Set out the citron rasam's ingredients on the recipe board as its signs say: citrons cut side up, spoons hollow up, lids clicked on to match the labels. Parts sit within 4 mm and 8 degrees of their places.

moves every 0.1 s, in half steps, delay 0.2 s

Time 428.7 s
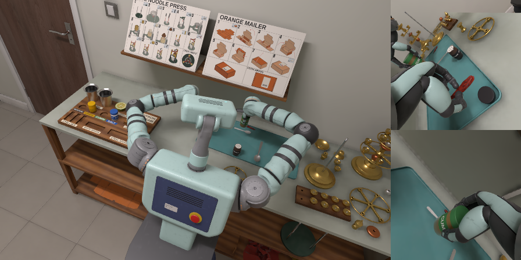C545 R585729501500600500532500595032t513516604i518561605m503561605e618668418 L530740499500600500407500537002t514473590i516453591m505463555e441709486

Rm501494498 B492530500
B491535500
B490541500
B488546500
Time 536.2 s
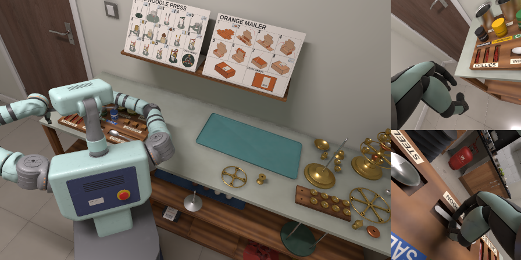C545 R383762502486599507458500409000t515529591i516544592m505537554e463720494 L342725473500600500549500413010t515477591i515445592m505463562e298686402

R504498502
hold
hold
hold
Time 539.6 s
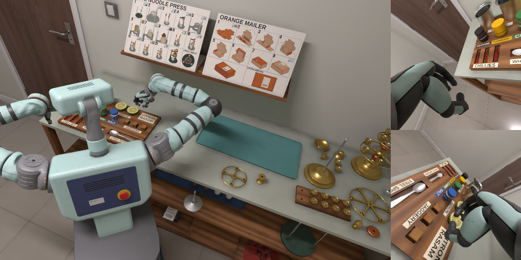C545 R447725510500600500407500536005t515527591i515552592m505536562e535687472 L343725474500600500549500413010t515477591i515445592m505463562e299686402

hold
hold
hold
L498508516500508500500t500495500i501505500
L498520537500518500500
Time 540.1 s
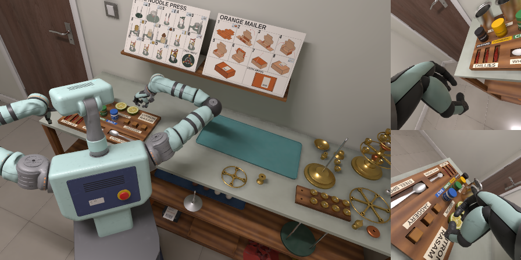C545 R446725510500600500407500536005t515527591i515552592m505536562e535687472 L342726474500600500548500412010t515476591i515445592m505463562e299686402

R500498500 L496534560500530500500i500505500
L494546575502540499500i500505500
L493552584503546501500i500505500
L493554588503552501500t500499500i501505500
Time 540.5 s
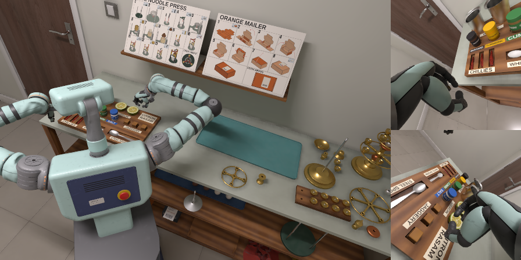C545 R446725510500600500407500536005t515527591i515552592m505536562e534687472 L342733486500600499530499404002t515472591i515450592m505463562e299694408

L493554588502554499500t500497500i501505500
L492554589503554501500t500496500i501505500
L493552588504550499500t500496500
L494550583504544499500t500496500
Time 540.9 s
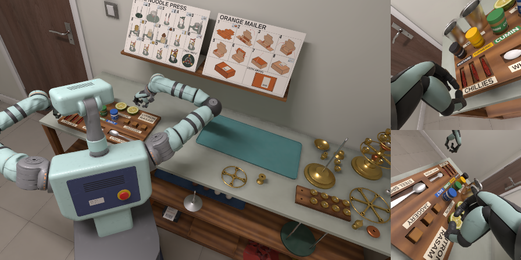C545 R446725510500600500407500536005t515527591i515552592m505536562e535687472 L340747508500600499485499401000t515469591i516457592m505463562e302707418

L497538564503534501500t500496500
L498530544503522501500t500495499
L498528523503510501500t500498498i500503498m500500499
L499530506t500498498m500500498
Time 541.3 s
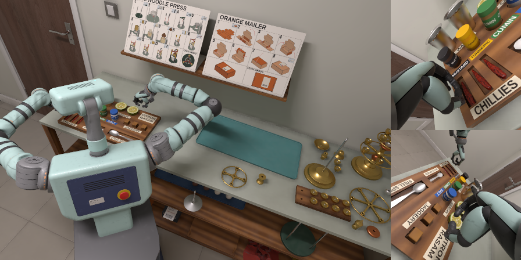C545 R446725510500600500407500536005t515527591i515552592m505536562e535687472 L339755521500600499465500406000t515466591i516457593m505463562e310715429

L501526497m500500497
L501522497m500500497
L502516499
L501510497m500500498
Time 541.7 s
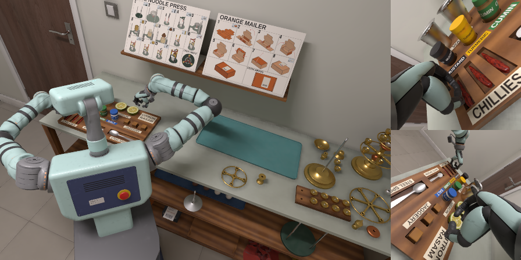C545 R446725510500600500407500536005t515527591i515552592m505536562e535687472 L339762522500600500464500407000t514467591i516458592m506463559e312719429

hold
L499500498t501497498i501503498
L499500498t501496498m500500498
hold
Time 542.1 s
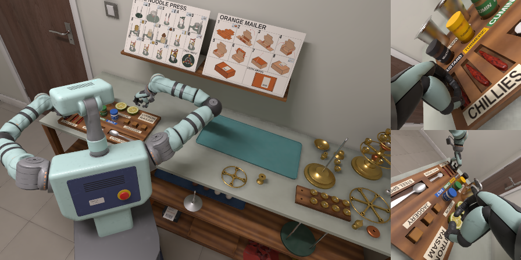C545 R446725510500600500407500536005t515527591i515552592m505536562e535687472 L339763522500600500464500407000t514467590i516458591m506463558e312720429

Li500503498m500500498
L500498500m500499498
L502498503498502501500
L503498505
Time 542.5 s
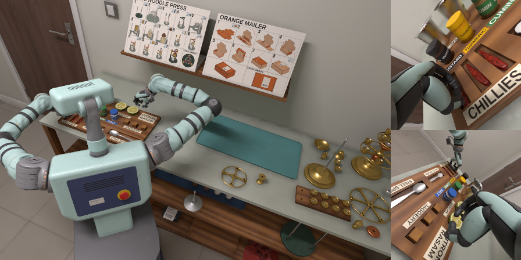C545 R446725510500600500407500536005t515527591i515552592m505536562e535687472 L339763522500600500464500407000t515467590i516458591m506463555e312720429

L504500502500500500500
L503500501
L501498502
L501498502
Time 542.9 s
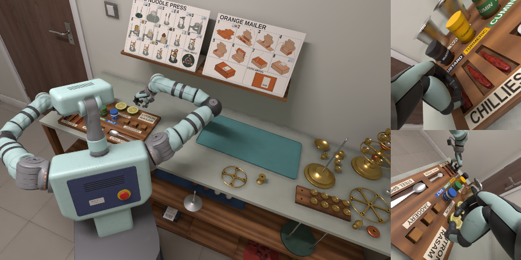C545 R446725510500600500407500536005t515527591i515552592m505536562e535687472 L339763523500600500463500407000t515467590i516458591m506462554e313720431

L502496499
L501486497
L501470497
L501452497
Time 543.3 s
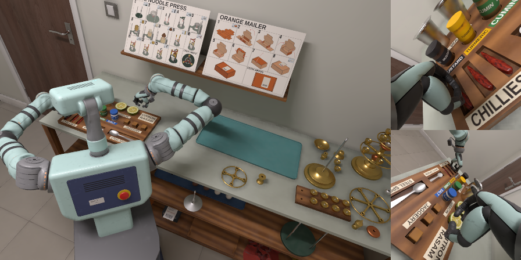C545 R446725510500600500407500536005t515527591i515552592m505536562e535687472 L340762524500600500463500407000t515467590i516458591m506462554e313719431

L501438497
L501432497
L501434497
L501458497
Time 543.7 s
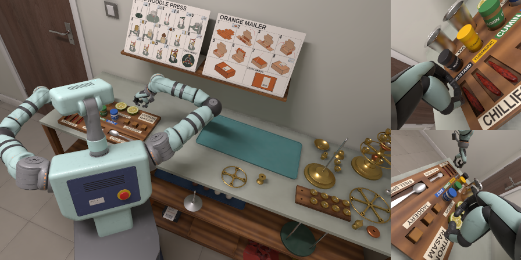C545 R446725510500600500407500536005t515527591i515552592m505536562e535687472 L340751524500600500463500407000t515467590i516458591m506462554e313714432

L499484498t500498499i500502499
Lm500501501
Lm500501502
Lt500499499i500501499
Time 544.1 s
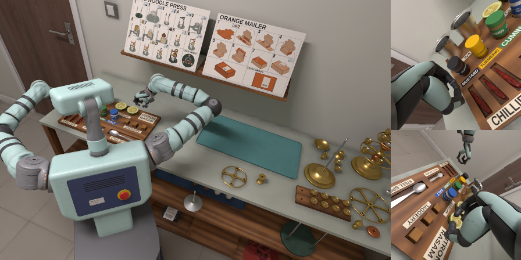C545 R446725510500600500407500536005t515527591i515552592m505536562e535687472 L340745524500600500463500407000t514467590i516458591m506463556e313711432

hold
L499498496m500500501
hold
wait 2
Lt501499501i500500502
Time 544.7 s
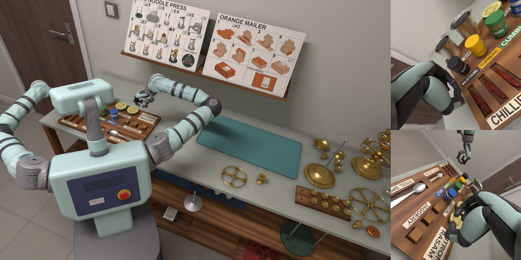C545 R446725510500600500407500536005t515527591i515552592m505536562e535687472 L339746524500600500463500407000t515467591i516457592m506463557e312711432

Lt500506508i498491510m500500501
Lt499522514i496472515m500500502
Lt498535513i496459510
Lt499534507i499463503m500500505
Lt501522501
Lt500513498
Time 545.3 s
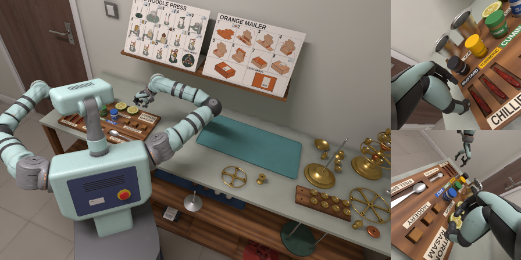C545 R446725510500600500407500536005t515527591i515552592m505536562e535687472 L339746524500600500463500407043t513497605i512419606m506463559e312711432

Lt499507498
hold
hold
Lt500491501i500509501
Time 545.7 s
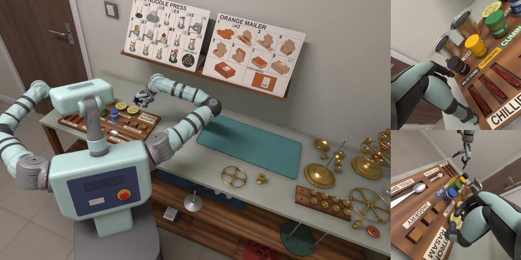C545 R446725510500600500407500536005t515527591i515552592m505536562e535687472 L339746524500600500463500407060t513510603i513411604m506463562e312711432

L501498497t500485501i500515501
L499500496500498500500t500484501i500515501
L499502496t500487500i500513500
L499502498500496500500t500487500i500513500
L501502497t500486500i500512500
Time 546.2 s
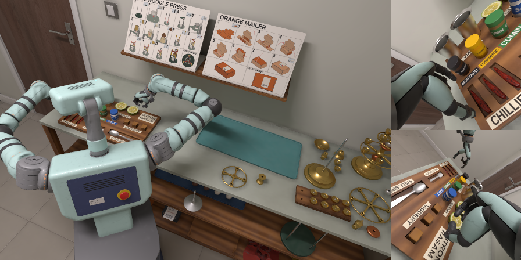C545 R446725510500600500407500536005t515527591i515552592m505536562e535687472 L339746523500600500464500407038t513496604i513426605m506463562e312711432

L499502496500496500500t500488500i500512500
L499504496500494500500t500491500i500510500
L501504497502494499500t500493500i500505500
L501504497503496501500t500498500i500503500
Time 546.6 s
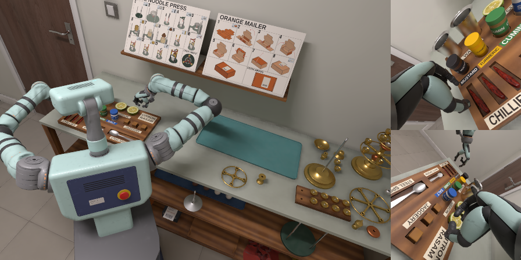C545 R446725510500600500407500536005t515527591i515552592m505536562e535687472 L339748523500600499467499405015t513480604i513442605m506463562e312712431

L499504496501496502500i499500500
L499506496500494500500t500498499i500505499m500500499
L499506496500494500500t500499500i500501500m499500500
L499506496500494500500t500498499i501503499
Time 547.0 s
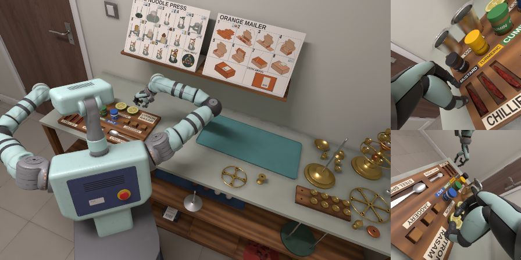C545 R446725510500600500407500536005t515527591i515552592m505536562e535687472 L339749523500600500470500404011t513478604i513444605m506463562e311712431

L499506496500494500500t500494499i501505499m500500498
L501506497500494500500t500499500i500501500m500500501
L501506497t500497500i500503500m500500499
L499508496500496500500t500503501i499496501m500500501
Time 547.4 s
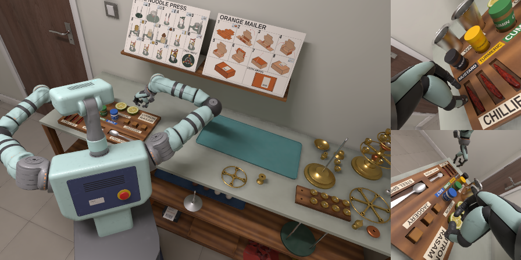C545 R446725510500600500407500536005t515527591i515552592m505536562e535687472 L339751523500600500475500403005t513474604i514449604m505463561e311713430

L499508496500494500500t500502501
L499508496
L499508496500498500500
L501508494502498499500
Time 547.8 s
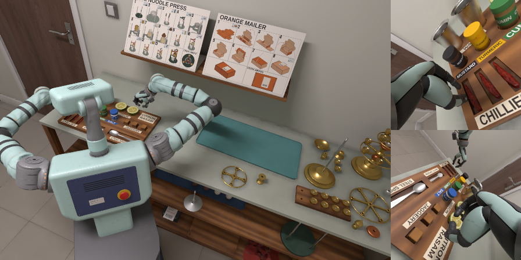C545 R446725510500600500407500536005t515527591i515552592m505536562e535687472 L339754522500600500478500402008t513475604i513447605m505463562e311714430

L502508496502498499500
L501508497500498500500
hold
hold
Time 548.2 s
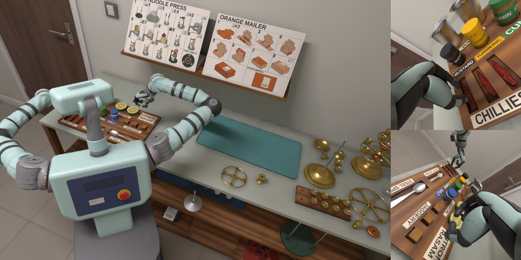C545 R446725510500600500407500536005t515527591i515552592m505536562e535687472 L339756522500600500480500402009t513476605i513446605m505463562e311716429

hold
L499500498494500502500
L500506500488500503500
L501506502
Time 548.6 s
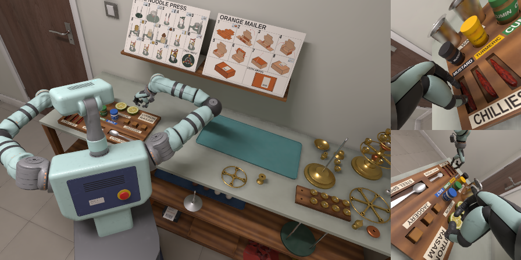C545 R446725510500600500407500536005t515527591i515552592m505536562e535687472 L339757522500600499480499402009t513476605i513446605m505463562e311715430

L502506499
L499504496498500501500
L499504496
hold
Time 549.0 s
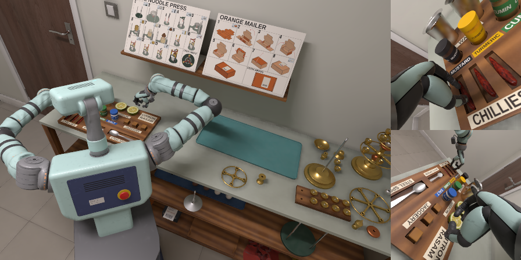C545 R446725510500600500407500536005t515527591i515552592m505536562e535687472 L339759522499600494480494402009t513476605i513446605m505463562e313715432

L499502498
L499504498i500499500
hold
Li500498501
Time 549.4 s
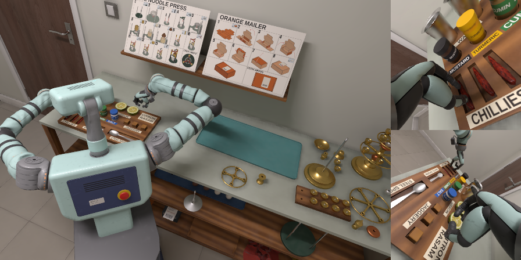C545 R446725510500600500407500536005t515527591i515552592m505536562e535687472 L339759522498600494480494402008t513476605i513447605m505463562e313716432

L498502497500500500500i500497501
Li499497501
L499502496504500499500
L499504496509500499500i499497501
L498502497506500498500i499496501
hold
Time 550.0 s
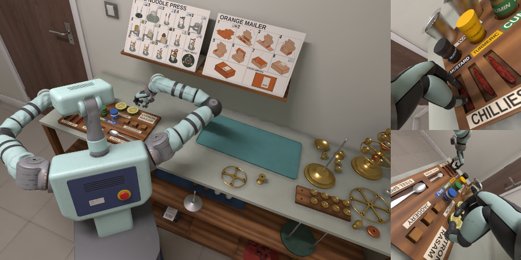C545 R446725510500600500407500536005t515527591i515552592m505536562e535687472 L339759522499600498480498402008t513476605i513447605m505463562e312716430

hold
L501502497500500500500
hold
Li500496500
L501504497503500498500
L499504496506500498500
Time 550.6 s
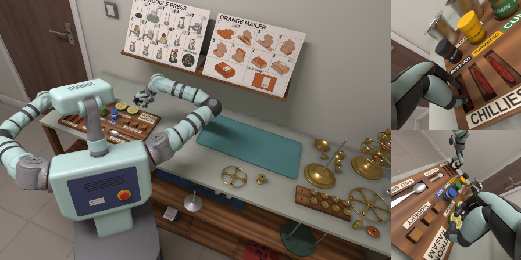C545 R446725510500600500407500536005t515527591i515552592m505536562e534687472 L339759522499600499480499402009t513476605i513446605m505463562e312717430

hold
L499502498
Li499500500
hold
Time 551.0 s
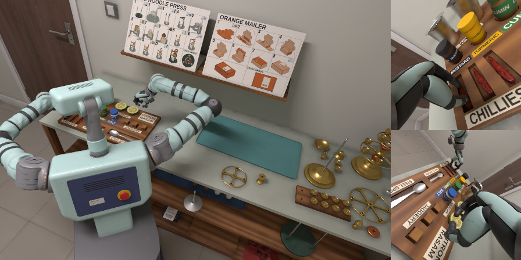C545 R446725510500600500407500536005t515527591i515552592m505536562e535687472 L339759522500600502480502402010t513476605i513443605m505463562e311717429

Li500501500
L499502498502508499500i500502500
L499502498502514499500
L499502498500518500500i500502500
L499502498500518500500t499500499
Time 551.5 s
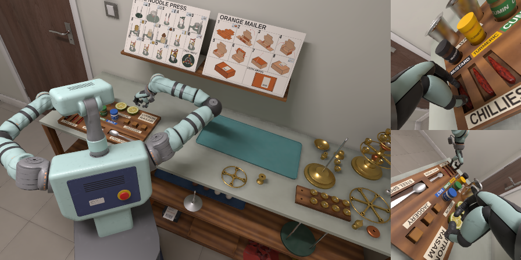C545 R446725510500600500407500536005t515527591i515552592m505536562e535687472 L339759522501600502476502403010t513476605i512444605m505463562e311718429

L499502498502518499500
L501502497502518499500t498499499i500501500
L501502497500512500500e503500505
hold
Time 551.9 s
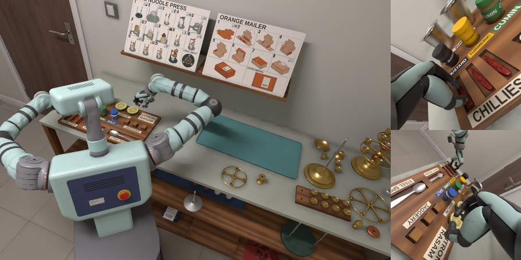C545 R446725510500600500407500536005t515527591i515552592m505536562e535687472 L339759522501600502463502407009t513476604i513445605m505463562e311719429

hold
Lt499500501
hold
L498498497t500500501
L499494498
L499484498
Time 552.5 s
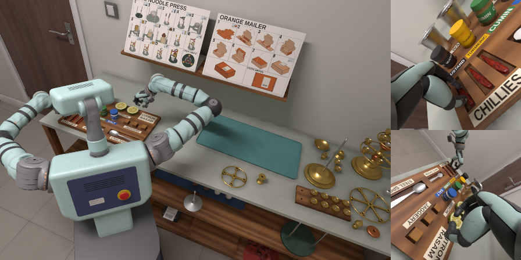C545 R446725510500600500407500536005t515527591i515552592m505536562e535688472 L339759522501600502460502408008t512475604i513445605m505463562e311718429

L501474497
L501468497
L501466497
L501476497
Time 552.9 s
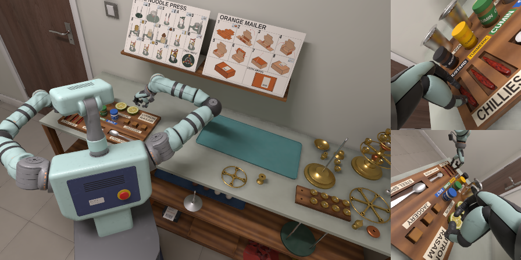C545 R446725510500600500407500536005t515527591i515552592m505536562e535688472 L339756522501600502460502408009t512476605i513445605m505463562e311716429

L501490497
hold
hold
Lt504499500i500497500m500500501
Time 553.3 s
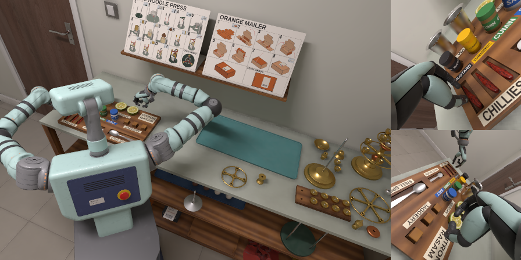C545 R446725510500600500407500536005t515527591i515552592m505536562e535688472 L339753522501600502460502408009t512476605i513445605m505463562e311714429

Lt524488497i499484501m499498514
Lt539472487i501458494m498478538
Lt539458473i504446483m497434538
Lt519451463i507455480m499416514
Lt500460467i508475484m500427487
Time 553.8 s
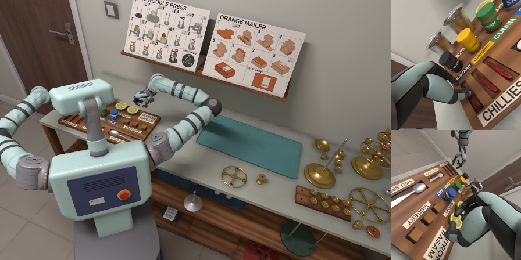C545 R446725510500600500407500536005t515527591i515552592m505536562e535688472 L339753522501600502460502408015t549454595i513409602m503444599e311715429

Lt490474478i507489491
Lt496491491i504496497m501490492
Lt496501503i503504504m500518511
Lt493509511i502514511m501567514
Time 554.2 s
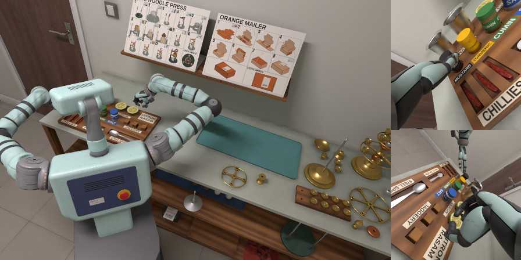C545 R446725510500600500407500536005t515527591i515552592m505536562e535688472 L339753522501600502460502408024t551415563i521384586m503373588e311715429

Lt486514515i503516512m501589482
Lt480517514i501517510m501570452
Lt484511507i501511506
Lt490507502i500509504
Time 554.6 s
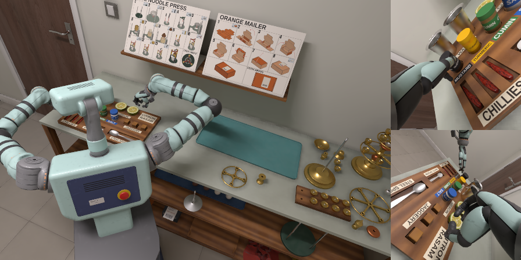C545 R446725510500600500407500536005t515527591i515552592m505536562e535688472 L339753522501600502460502408000t541425575i524397596m504452593e311715429

Lt496502499
Lt499502500m500500498
L493502490500496500500m500500499
L484510475498490501500
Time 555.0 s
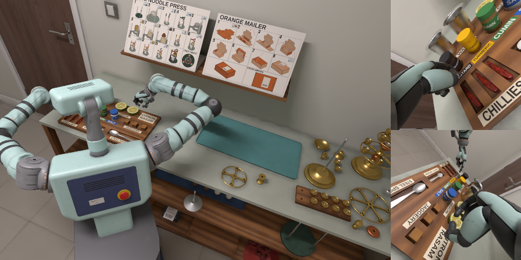C545 R446725510500600500407500536005t515527591i515552592m505536562e535688472 L339753522501600502460502408000t528433579i524407602m505466555e311715429

L475518466498488501500t499501500
L473522463498486501500
L480520470498490501500
L490516485498496501500
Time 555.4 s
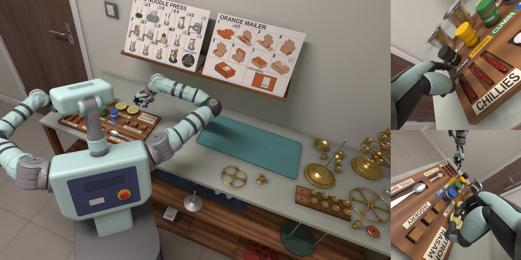C545 R446725510500600500407500536005t515527591i515552592m505536562e535688472 L335756517500600501467501406000t528434579i524408602m505466554e306715423

L498512497
L502510499
L501506497
L501500497
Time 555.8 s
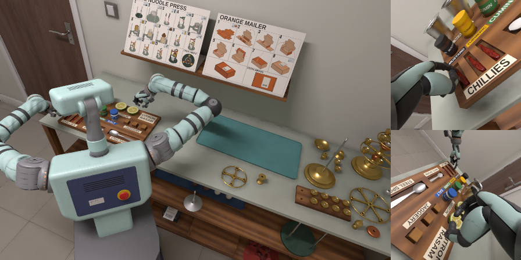C545 R446725510500600500407500536005t515527591i515552592m505536562e535688472 L333760514500600500470500405000t527435579i524408602m505466554e306717422

hold
hold
L501498497500502500500
L501498497500506500500
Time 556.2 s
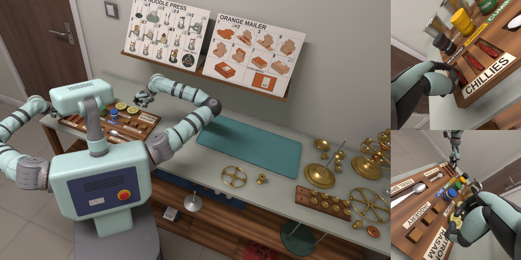C545 R446725510500600500407500536005t515527591i515552592m505536562e535688472 L333761514500600500470500405000t527435579i524407602m505466554e306717421

L500498500500508500500
L500498500500508500500
L502498499500508500500
L501498497500508500500i500501501
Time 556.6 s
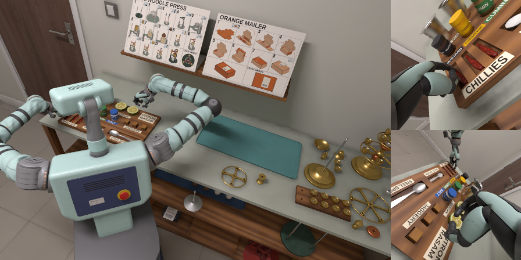C545 R446725510500600500407500536005t515527591i515552592m505536562e535688472 L333761514500600500465500406000t527435579i524407602m505466554e306717422

hold
hold
L502498499
L503498498i500501500
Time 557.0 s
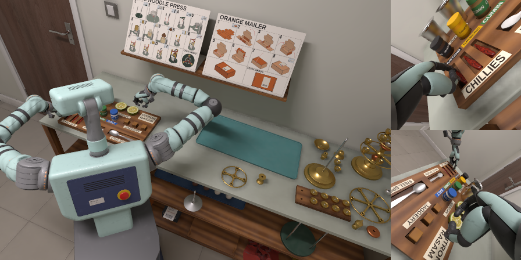C545 R446725510500600500407500536005t515527591i515552592m505536562e535688472 L333761514500600501462501408000t527435579i524407602m505466554e306718422

L505498497
hold
L502498496i500501500
hold
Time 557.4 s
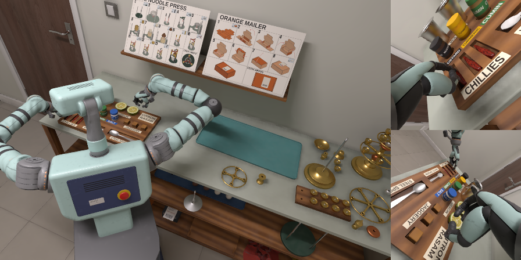C545 R446725510500600500407500536005t515527591i515552592m505536562e535688472 L334761514500600501462501408000t527435579i524407602m505466554e306718422

hold
L499498498498504501500
L496498501498506501500i501502501
L494498502500508500500
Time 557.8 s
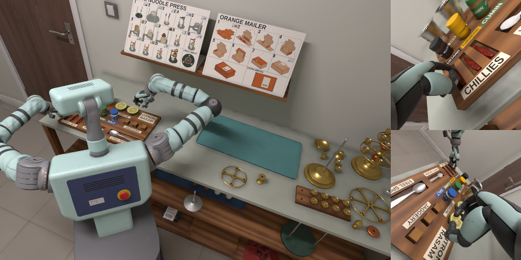C545 R446725510500600500407500536005t515527591i515552592m505536562e535688472 L334761514500600500460500408000t527435579i524407601m505466554e306718422

L493498500500508500500
L493500500500508500500
L496500501500506500500
L497498499
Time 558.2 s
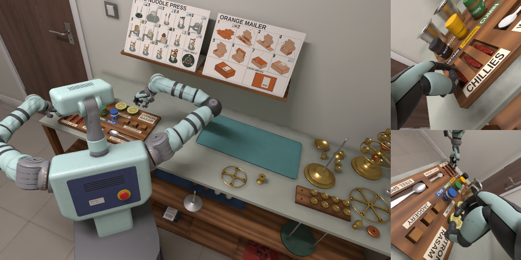C545 R446725510500600500407500536005t515527591i515552592m505536562e535688472 L332761515500600500455500410000t527435579i525407602m505466554e307718423

Li499502501
hold
hold
hold
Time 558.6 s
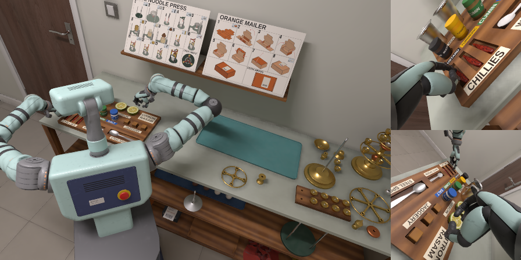C545 R446725510500600500407500536005t515527591i515552592m505536562e535688472 L332761515500600500454500411000t527435579i525408602m505466554e307718423

L501494497
L501488497
L499480498i499502500
L502476496i500500499
L517480482i500498499
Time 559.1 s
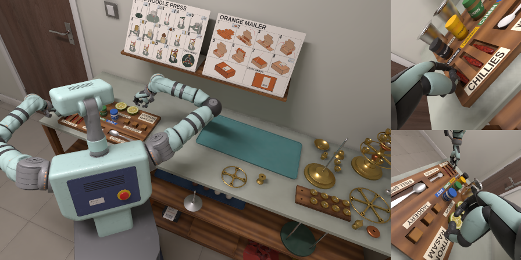C545 R446725510500600500407500536005t515527591i515552592m505536562e535688472 L332760515500600500455500411000t527435579i524409603m505466554e307717423

L531488467500502500500
L537496461
L535502463500500500500
L522510479
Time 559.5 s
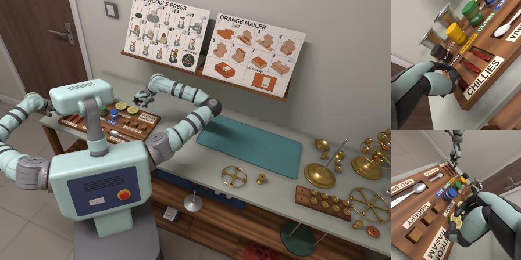C545 R446725510500600500407500536005t515527591i515552592m505536562e535688472 L338757510500600500454500411000t527435579i524407602m505466554e304716419

L507516493
L501514497
L501508497
L501504497
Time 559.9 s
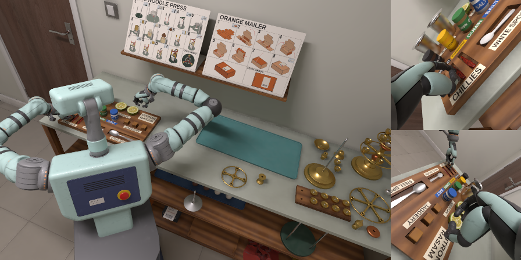C545 R446725510500600500407500536005t515527591i515552592m505536562e535688472 L340760507500600500454500411000t527435579i524407602m505466554e304717418

L501502497
hold
hold
L497500499500502500500i500501501
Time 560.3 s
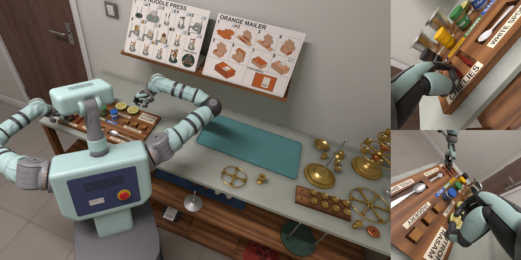C545 R446725510500600500407500536005t515527591i515552592m505536562e535688472 L340761507500600500454500411000t527435579i524407602m505466554e304718418

L497500499500504500500
L496500501498504501500
L496500501498504501500
L496500501500506500500i500501500
